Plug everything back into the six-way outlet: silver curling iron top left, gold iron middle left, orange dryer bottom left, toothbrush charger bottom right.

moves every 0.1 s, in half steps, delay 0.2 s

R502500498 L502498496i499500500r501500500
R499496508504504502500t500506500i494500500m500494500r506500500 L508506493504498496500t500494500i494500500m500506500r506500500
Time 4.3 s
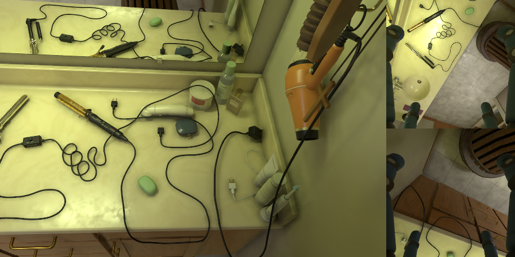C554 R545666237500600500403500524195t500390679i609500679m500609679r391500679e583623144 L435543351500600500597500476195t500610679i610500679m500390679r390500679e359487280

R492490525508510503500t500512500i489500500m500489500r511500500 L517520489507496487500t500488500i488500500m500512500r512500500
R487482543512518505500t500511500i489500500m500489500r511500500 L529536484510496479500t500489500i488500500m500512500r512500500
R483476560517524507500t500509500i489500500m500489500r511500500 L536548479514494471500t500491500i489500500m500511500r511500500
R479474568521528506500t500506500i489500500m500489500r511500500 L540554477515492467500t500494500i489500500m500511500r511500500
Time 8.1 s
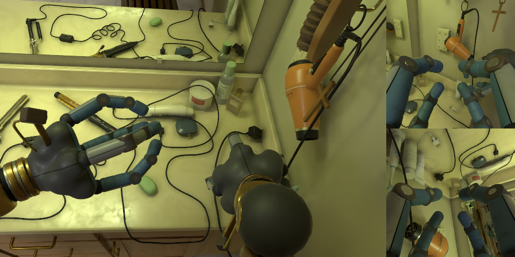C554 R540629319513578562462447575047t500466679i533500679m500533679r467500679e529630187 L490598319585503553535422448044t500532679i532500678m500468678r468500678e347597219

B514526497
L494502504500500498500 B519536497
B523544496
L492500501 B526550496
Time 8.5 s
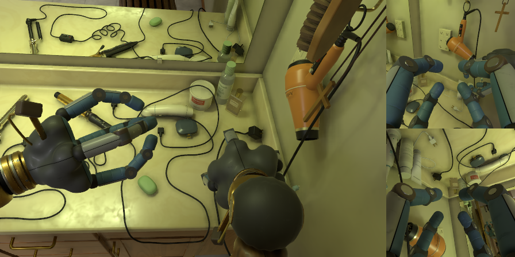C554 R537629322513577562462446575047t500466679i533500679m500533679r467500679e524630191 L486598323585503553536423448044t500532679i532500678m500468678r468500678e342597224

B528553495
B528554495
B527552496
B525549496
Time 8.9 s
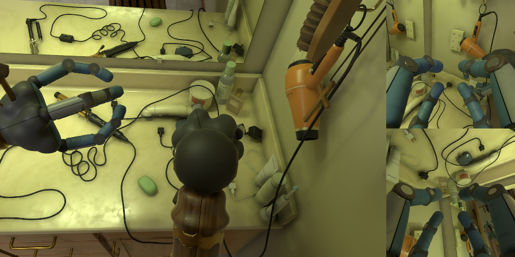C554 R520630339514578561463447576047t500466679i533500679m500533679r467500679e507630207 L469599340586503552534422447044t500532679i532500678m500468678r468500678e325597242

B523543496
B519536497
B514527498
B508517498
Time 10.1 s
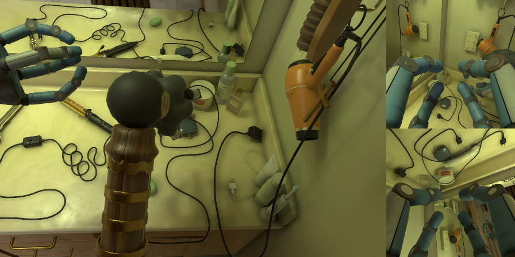C554 R499629359515577561465446577047t500466679i533500679m500533679r467500679e483630228 L448598361587503550533422447044t500532679i532500678m500468678r468500678e302597267

hold
hold
hold
R500506498e496506504 L500506498e498504506
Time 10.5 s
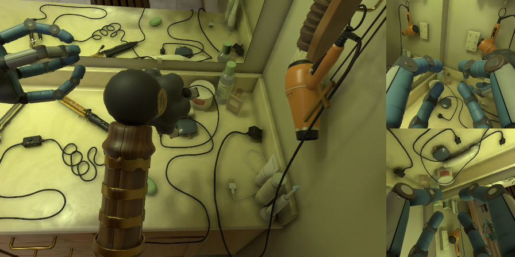C554 R498629360516578561465447577047t500466679i533500679m500533679r467500679e483630228 L448598362587503550533422447044t500532679i532500678m500468678r468500678e301597267

R500516498e496516504 L500516498e498514506
R500528498e496528504 L502528498e500528504
R502536498e498536502 L502536498e500536504
R502546498e502542500 L502546496e500538504
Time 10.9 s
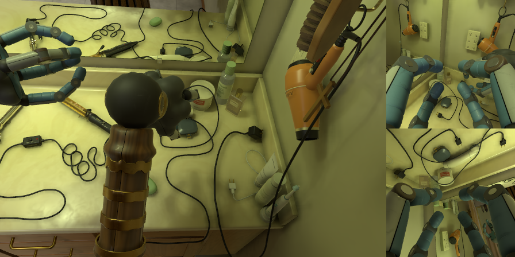C554 R498631359516578561465447577047t500466679i533500679m500533679r467500679e483632228 L448600362587503550533422447044t500532679i532500678m500468678r468500678e301599267

R502550498e504542498 L502550496e498538506
R502546496e500542500 L502544496e500538506
R502540496e496540502 L502540496e500540504
R502538498e496540504 L502538498e500540504
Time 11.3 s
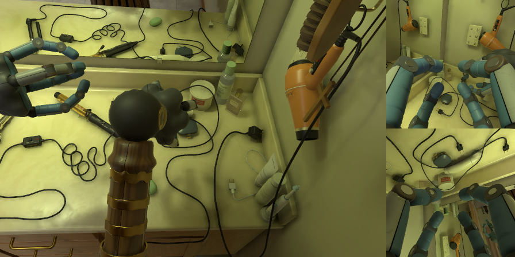C554 R498641360516578561465447577047t500466679i533500679m500533679r467500679e484641227 L448610362587503550533422447044t500532679i532500678m500468678r468500678e301607267

R502540498e498540504 L502540498e500540504
R502540498e498540502 L502540496e500540504
R502538498e496540504 L502538496e500540504
R502538496e496540504 L502538498e500540504
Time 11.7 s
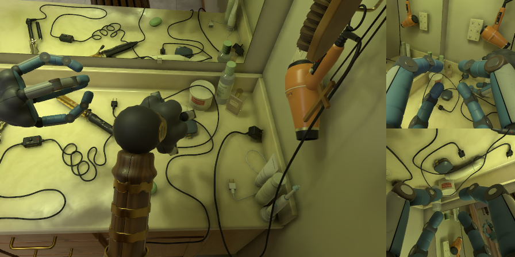C554 R498651360516578561465447577047t500466679i533500679m500533679r467500679e484650227 L448620362587503550533422447044t500532679i532500678m500468678r468500678e301616267

R502540496e498540502 L502538498e500540504
R500540498e498540502 L502538496e500538504
R500538498e496540504 L502538496e500538504
R502536498e494540504 L502538498e500540504
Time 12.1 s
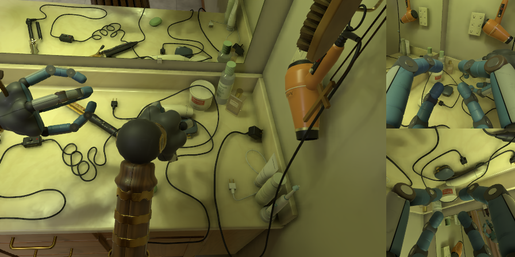C554 R498660359516578561465447577047t500466679i533500679m500533679r467500679e484659227 L448629362587503550533422447044t500532679i532500678m500468678r468500678e301625267

R502538498e496540504 L502540498e500540504
R502540498e498540502 L502540498e500540504
R502540496e498540502 L502538496e500540504
R500536496e496540504 L502534496e500540504
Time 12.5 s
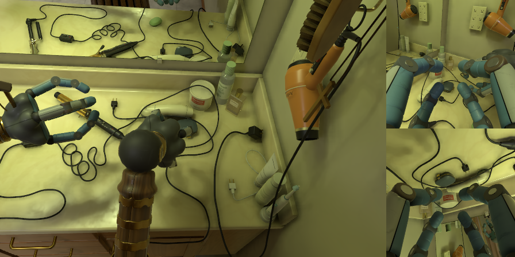C554 R498668360516578561465447577047t500466679i533500679m500533679r467500679e484668227 L448638362587503550533422447044t500532679i532500678m500468678r468500678e301634267

R500526498e491538511 L502526498e500542502
R502516498e491526511 L502516498e500528502
Le500510504
hold
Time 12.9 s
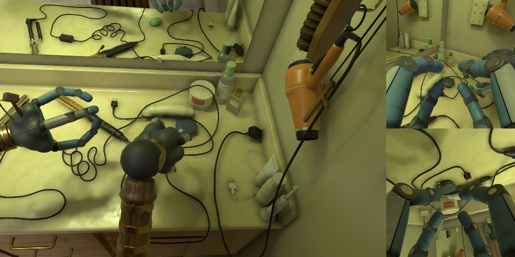C554 R498676359516577561464447577047t500466679i533500679m500533679r467500679e483677228 L448645362587503550533422447044t500532679i532500678m500468678r468500678e301643267

hold
hold
hold
R506500502498506506500
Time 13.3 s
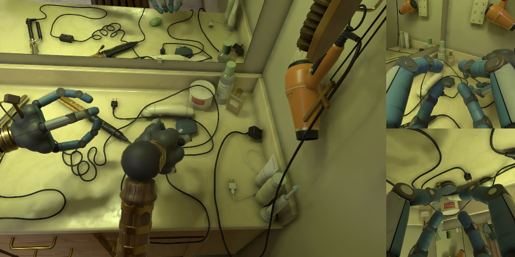C554 R498677359516577561465446577047t500466679i533500679m500533679r467500679e483678228 L448646362587503550533422447044t500532679i532500678m500468678r468500678e301645267

R514502503497514512500
R520504504495522516500
R525506506493526519500
R527506508494528521500
